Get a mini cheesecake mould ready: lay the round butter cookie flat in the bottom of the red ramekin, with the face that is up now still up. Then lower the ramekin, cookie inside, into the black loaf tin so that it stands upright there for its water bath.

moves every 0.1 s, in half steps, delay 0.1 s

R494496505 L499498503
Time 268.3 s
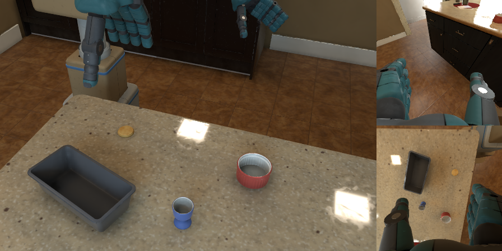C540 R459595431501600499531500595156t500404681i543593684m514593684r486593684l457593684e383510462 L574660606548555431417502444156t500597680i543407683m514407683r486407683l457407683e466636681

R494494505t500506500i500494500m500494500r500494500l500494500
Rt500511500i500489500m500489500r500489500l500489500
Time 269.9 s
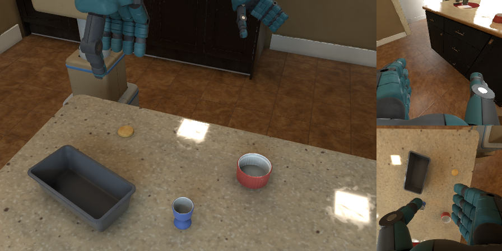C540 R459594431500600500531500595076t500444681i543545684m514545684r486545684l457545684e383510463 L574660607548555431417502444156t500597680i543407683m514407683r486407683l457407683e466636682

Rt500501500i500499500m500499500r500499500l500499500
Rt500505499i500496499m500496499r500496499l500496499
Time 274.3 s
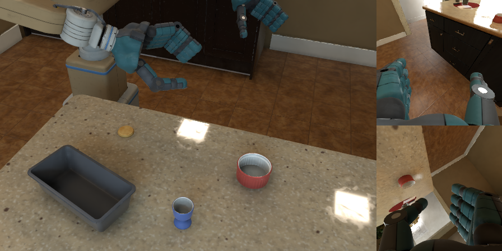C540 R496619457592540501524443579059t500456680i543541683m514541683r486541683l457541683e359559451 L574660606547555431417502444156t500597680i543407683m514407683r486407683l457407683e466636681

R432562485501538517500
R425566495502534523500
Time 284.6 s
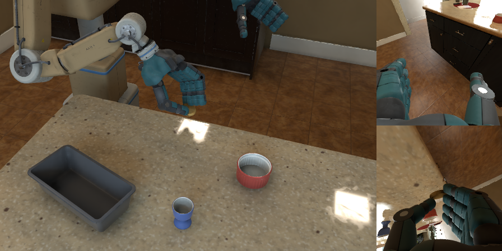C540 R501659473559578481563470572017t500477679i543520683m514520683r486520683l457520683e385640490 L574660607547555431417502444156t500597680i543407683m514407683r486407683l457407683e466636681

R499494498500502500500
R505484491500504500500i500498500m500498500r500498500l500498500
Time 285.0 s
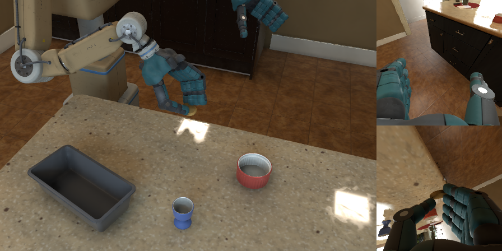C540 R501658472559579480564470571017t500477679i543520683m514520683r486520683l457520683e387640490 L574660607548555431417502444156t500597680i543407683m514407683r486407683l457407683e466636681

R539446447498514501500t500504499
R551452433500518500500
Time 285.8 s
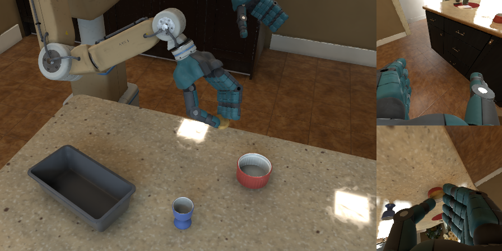C540 R524647443551579466581470551016t500477679i543519683m514519683r486519683l457519683e414628477 L574660606548555431417502444156t500597680i543407683m514407683r486407683l457407683e466636682

R561506422497522499500
R557514428497520497500
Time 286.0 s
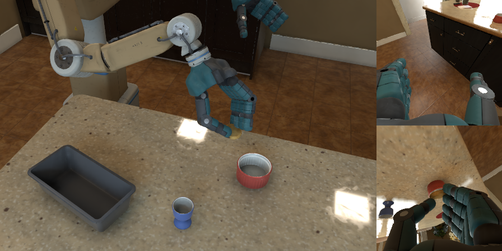C540 R531647433547579461585471543016t500477680i543519683m514519683r486519683l457519683e423624477 L574660607548555431417502444156t500597680i543407683m514407683r486407683l457407683e466636682

R550518435497520497500
R537518452499514498500
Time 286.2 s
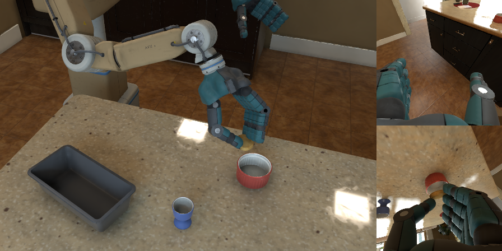C540 R538649425544579457588471537016t500477680i543519683m514519683r486519683l457519683e431620477 L574660606548555431417502444156t500597680i543407683m514407683r486407683l457407683e466636682

R523512469499508498500
R509506487497504499500
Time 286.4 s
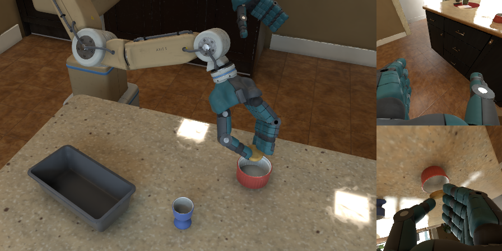C540 R542651419542579455590470531016t500477680i543519683m514519683r486519683l457519683e438616478 L574660606548555431417502444156t500597680i543407683m514407683r486407683l457407683e466636682

hold
R497498503t500505498i500498499m500498499r500498499l500498499
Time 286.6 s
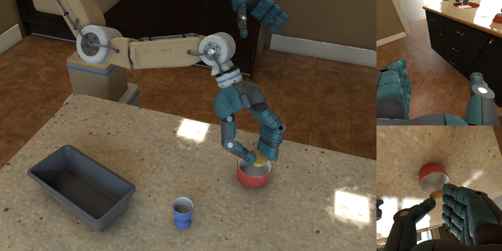C540 R544652416541579454591471530016t500477680i543519683m514519683r486519683l457519683e440615478 L574660606548555431417502444156t500597680i543407683m514407683r486407683l457407683e466636682

R497498503499500498500t500504499i500499500m500499500r500499500l500499500
R499498503499500498500
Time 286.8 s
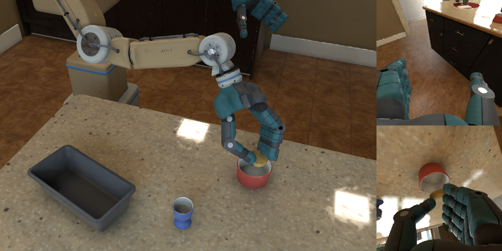C540 R544652417541579454591471530016t500477680i543519683m514519683r486519683l457519683e440615478 L574660607548555431417502444156t500597680i543407683m514407683r486407683l457407683e466636682

hold
R496498502t500505498i500498499m500498499r500498499l500498499
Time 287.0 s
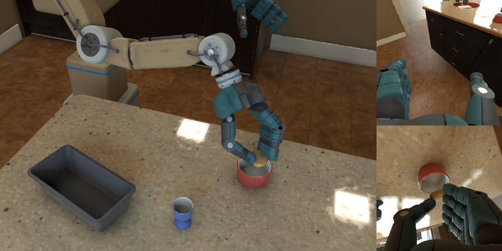C540 R544652417541578453591470530016t500477680i543520683m514520683r486520683l457520683e440615478 L574660607548555431417502444156t500597680i543407683m514407683r486407683l457407683e466636682

R493508499t500506498i500497499m500497499r500497499l500497499
R490518498t500507498
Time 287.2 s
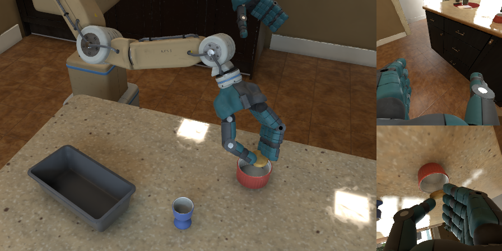C540 R544652417541578453591470530016t500477680i543520683m514520683r486520683l457520683e440615478 L574660607547555431417502444156t500597680i543407683m514407683r486407683l457407683e466636682

R491524500
R496524500
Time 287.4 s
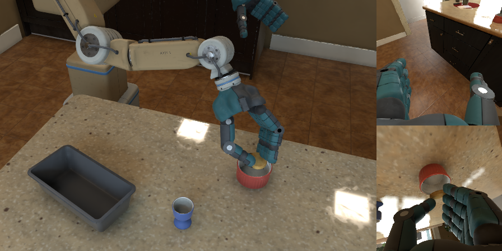C540 R543655416541578453591470530016t500477680i543519683m514519683r486519683l457519683e439616478 L574660607547555431417502444156t500597680i543407683m514407683r486407683l457407683e466636682

R496522502
R496516502
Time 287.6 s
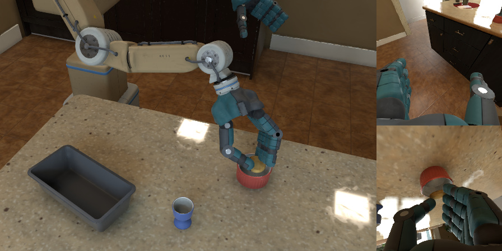C540 R543658416541578453591470530016t500477680i543519683m514519683r486519683l457519683e439617479 L574660607548555431417502444156t500597680i543407683m514407683r486407683l457407683e466636682

R496506500t500503499i500500499m500500499r500500499l500500499
R493496499t500497500i500505500m500505500r500505500l500505500
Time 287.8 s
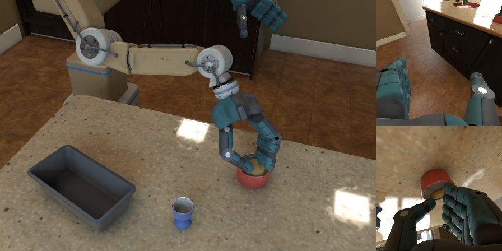C540 R543660416541578453591470530016t500477680i543519683m514519683r486519683l457519683e439617480 L574660607547555431417502444156t500597680i543407683m514407683r486407683l457407683e466636682

R493490499t500492501i500508501m500508501r500508501l500508501
R492486497t500495501i500504501m500504501r500504501l500504501
